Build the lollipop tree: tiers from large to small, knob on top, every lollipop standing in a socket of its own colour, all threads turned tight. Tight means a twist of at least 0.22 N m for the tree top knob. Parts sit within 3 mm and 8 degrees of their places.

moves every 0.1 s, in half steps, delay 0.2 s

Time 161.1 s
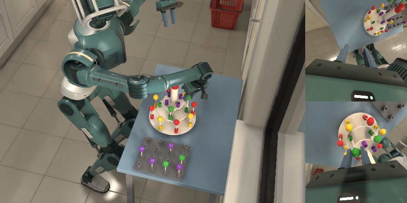C547 R546847588474595515416486447026e491790549 L527807677518591462428486432044e506797760

hold
R499502499
hold
hold
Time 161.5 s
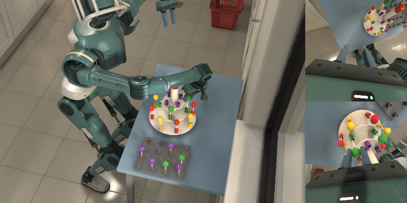C547 R546850589474595515416486447026e491792549 L527807677518591462428486432044e506797761

hold
R503502506497500508500
R504506510494500514500
R502512509495500510500
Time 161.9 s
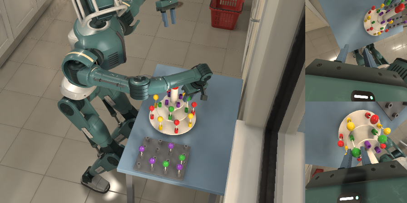C547 R546850589472595515417484447026e492792551 L527807677518591462428486432044e506797761

R501516501
R501522499
R501524501
R501522501
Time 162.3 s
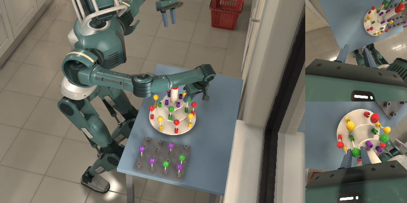C547 R546854590468594513417479448026e495794555 L527807677518591462428486432044e506797761

R500518500
R500512500
hold
hold
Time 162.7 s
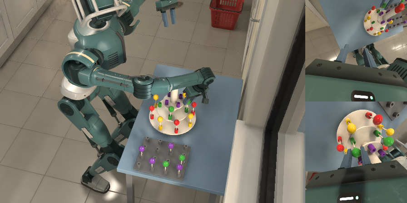C547 R546858590468594513418479448026e495796555 L527807677518591462428486432044e506797761

R501502501500500500511
hold
hold
hold
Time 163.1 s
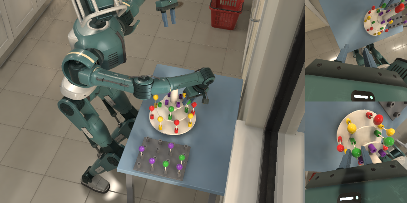C547 R546858590468594513418479448037e495796555 L527807677518591462428485432044e506797761

R503488500
R506466503
R508452503501496499500
R507450499502488496500
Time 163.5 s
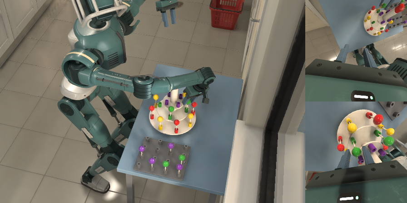C547 R547854590468594513418479448037e495795555 L527807677518591462429485432044e506797761

R502460479502476493500
R495476445503462489500
R487496414506448486504
R482512397506434483500
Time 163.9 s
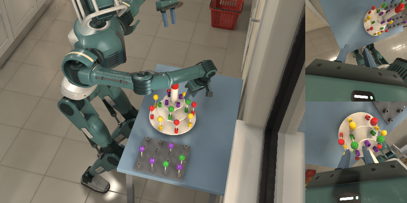C547 R547846585471595509427484433037e493790553 L527807677518591462428485432044e506797761

R482522392504424483500e455498433
R482530392502420485500e455502439
R482532394501418486500
R483534393499416487500
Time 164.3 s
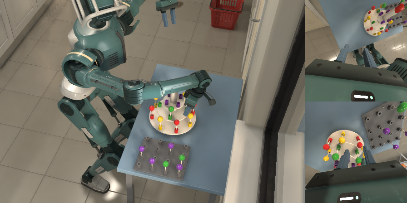C547 R543850562479598499472493404041e483790538 L527807677518591462428485432044e506797761

R483538393496416490500
R482538394495418494500
R483536402493426495500
R485534413492436497500
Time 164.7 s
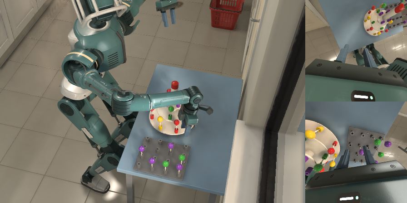C547 R539858538489599488534493406041e472794527 L527807677518591462428485432044e506797760

R488532427492450500500
R492526447494464500500
R497530467497476500500
R502542485497486500500
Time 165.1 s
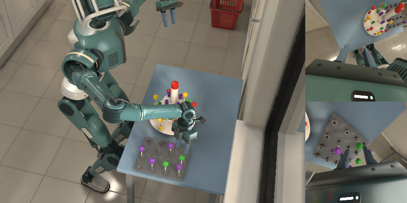C547 R536865522496598481567489427041e465797521 L527807677518591462428485432044e506797760

R505546493499492501500e507512505
R503538497
R503524500
hold
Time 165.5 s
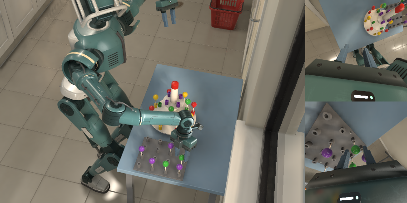C547 R537874520497598480573489433041e466800522 L527807677518591462429485432044e506797760

hold
hold
hold
R500500500500500500460
hold
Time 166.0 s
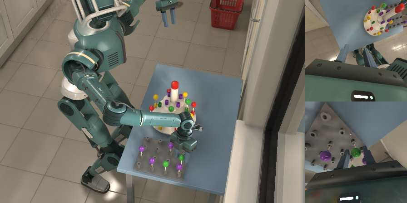C547 R537875520497598480573489432041e467801522 L527807677518591462428486432044e506797760

hold
hold
hold
hold
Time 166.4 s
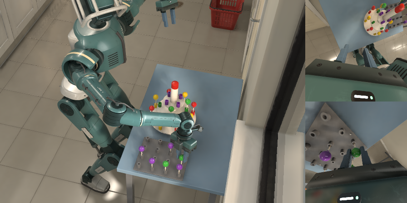C547 R537875520497598480573489433026e467801522 L527807677518591462428486432044e506797760

R500496500
R500478500
R500456500
R503440506
R506430519
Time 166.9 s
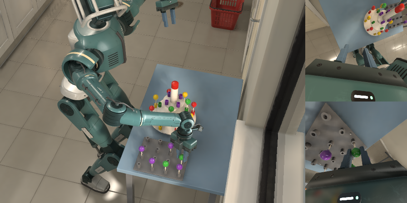C547 R537872520497598480573489432026e466799522 L527807677518591462428485432044e506797760

R515426546
R524432570
R529440585
R530446592
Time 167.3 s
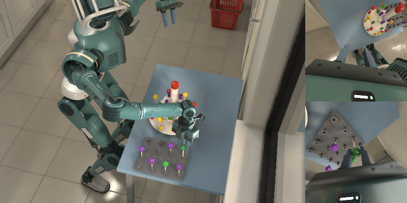C547 R540857527497598480573488432026e469792524 L527807677518591462428486432044e506797760

R530452595
R533456598
R531460596
R530462598e544474560
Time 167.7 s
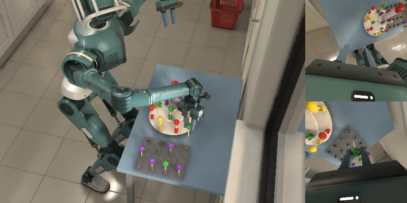C547 R547845547497598480573488432026e479787534 L527807677518591462428486432044e506797760

R527462600
R521464603
R513466602
R504466605
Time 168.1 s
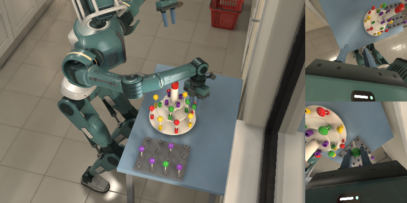C547 R553837569497598479573488432026e488782548 L527807677518591462428486432044e506797761

R484472601
R465482598
R444494587
R429512573
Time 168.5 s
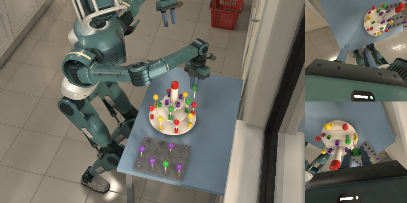C547 R552830592498598479572487432026e492778559 L527807677518591462428485432044e506797761

R432540557
R449562542
R471572524
R487570512
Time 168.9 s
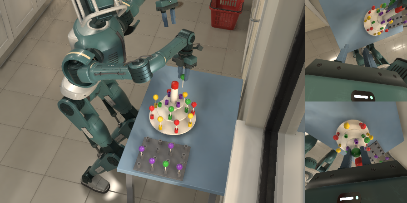C547 R538835607499598479572487432026e493779559 L527807677518591462428486432044e506797761

R494554505
R499534501
R500518500
hold
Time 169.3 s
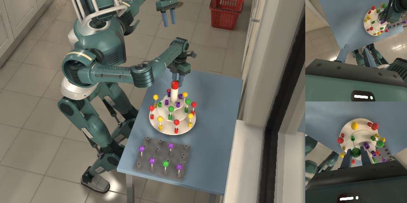C547 R535849609498598480573487432026e494785559 L527807677518591462428485432044e506797761

hold
hold
R501502499493500504500
R503506500487500507500
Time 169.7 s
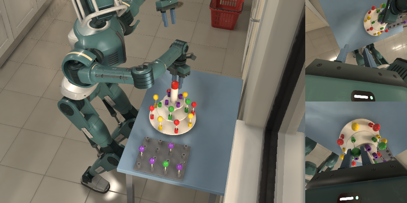C547 R535850609498598480573487432026e494785559 L527807677518591462428486432044e506797761

R501512501491500505500
R500516500
R500520500
R500524500
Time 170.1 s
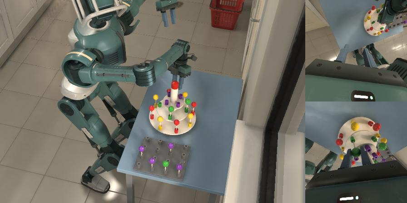C547 R535852609495596474573486433026e496786562 L527807677518591462428486432044e506797761

R500524500
R500518500
R500510500
hold
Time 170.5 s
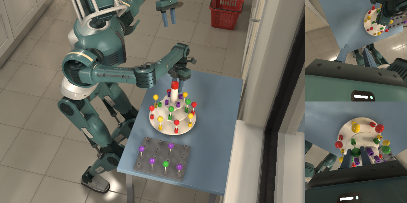C547 R535857609495596474573486433026e497789563 L527807677518591462428486432044e506797761

hold
R500500500500500500511
hold
hold
hold
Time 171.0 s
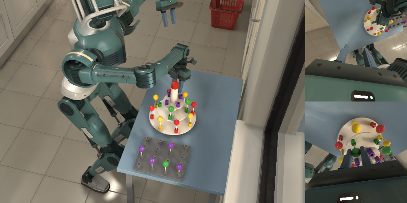C547 R535857609495596474573486433033e497789563 L527807677518591462428486432044e506797761

R500490500
R500470503
R498456504e494470505
R497454503500496500500
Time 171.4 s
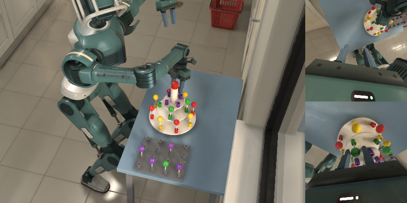C547 R535856610495596474573486433037e497787563 L527807677518591462428485432044e506797761

R510458491501490501500
R534466469503484503500
R557474450504476502504
R571478438506470503500
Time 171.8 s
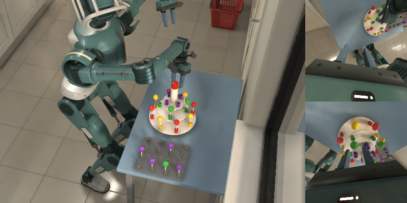C547 R537846608496597474577487437037e495783562 L527807677518591462428485432044e506797760

R577482427506466503500
R574486421506464500500
R560492415506462500500
R538500403506462500500
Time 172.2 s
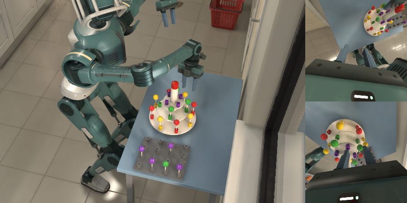C547 R552842594498597478589492455041e494784559 L527807677518591462428486432044e506797760

R513512399506460500500
R490518400503460500500
R475522401503458500500
R463526406503458500500
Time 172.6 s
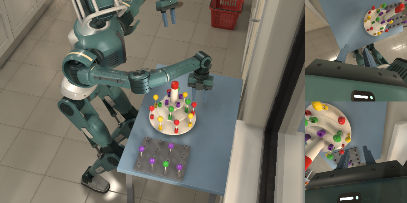C547 R558843573502598483598495483041e488787546 L527807677518591462428485432044e506797760

R453528410504458499500
R447530413503458497500e425512425
R444530415501460499500
R441530418501460499500
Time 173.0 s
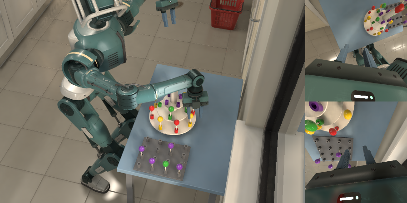C547 R549849552507599488599495515041e473791528 L527807677518591462428485432044e506797760

R438532418501460499500
R441532421500462497500
R441532418500464497500
R443532420500466497500
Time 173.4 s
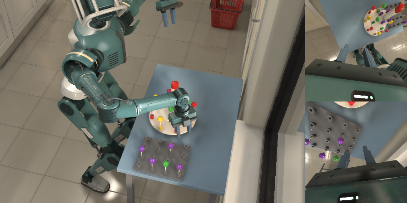C547 R536856534511599492590493544041e455796516 L527807677518591462428485432044e506797761

R445532425500468497500
R452528436499474499500
R464524452499480499500
R477522469499486499500
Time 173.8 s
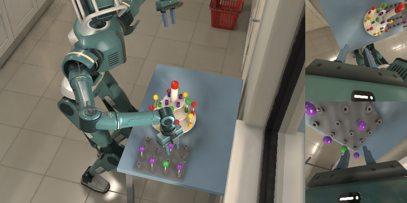C547 R523863517515599497575491565041e439800511 L527807677518591462428485432044e506797761

R488528484500492500500e487504498
R497540494500496500500e503506500
R504544502e507508502
R503538503500498500500
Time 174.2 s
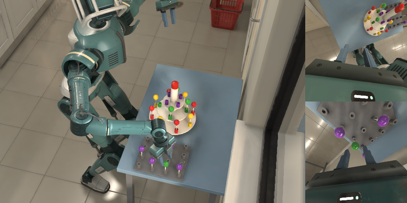C547 R519869511516599498569490572041e436802510 L527806677518591462428486432044e505796761

R503522503
hold
R501502501
R500500500
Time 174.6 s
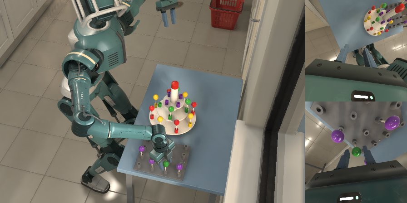C547 R519876512516599498568490573041e437804511 L527807677518591462428485432044e506797760

hold
R500500500500500500460
hold
hold
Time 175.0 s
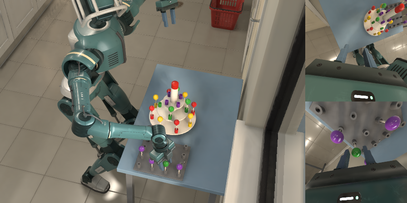C547 R519876512516599498568490573037e437804511 L527807677518591462428486432044e506797760

hold
hold
hold
R500488500
R500470500
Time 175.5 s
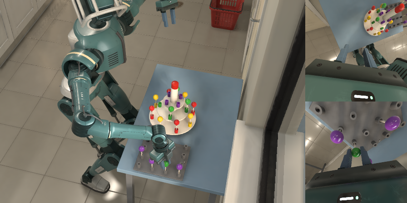C547 R519876512516599498568490573026e437804511 L527807677518591462428486432044e506797760

R501456501
R498454504
R498454521
R496454549
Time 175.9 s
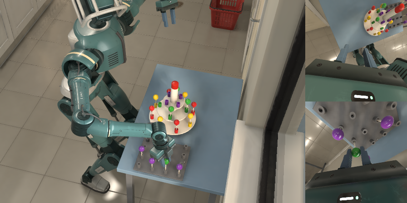C547 R519869512516599498568490573026e436801510 L527807677518591462428485432044e506797760

R495456572
R494458585
R493458593e518478505
R493460596e521478505
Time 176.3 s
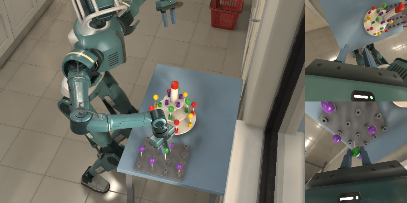C547 R519859524517599498568490573026e436798511 L527807677518591462429485432044e506797760

R494464597e529478508
R493470599
R493474599
R493478602
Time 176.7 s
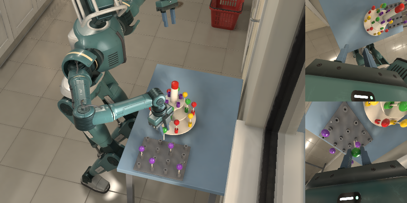C547 R517850545517599497568490573026e442793512 L527807677518591462428486432044e506797760

R494484603
R494490603
R493494604e566474534
R493498602
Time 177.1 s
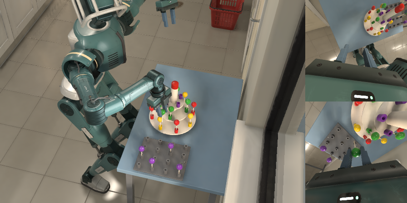C547 R516846568517599497568490573026e455789517 L527807677518591462428486432044e506797760

R493502593
R494504582
R494506565
R498510548
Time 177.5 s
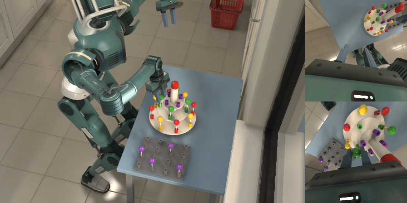C547 R515846589517598497568490573026e469785526 L527807677518591462429486432044e506797761

R500514527
R500520511
R499518501
hold
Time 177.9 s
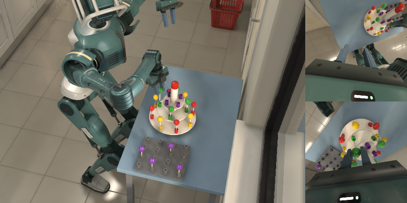C547 R514848598518598497568490572026e475786531 L527807677518591462428486432044e506797761

hold
hold
R504506499491500502500
R508510500486500505500
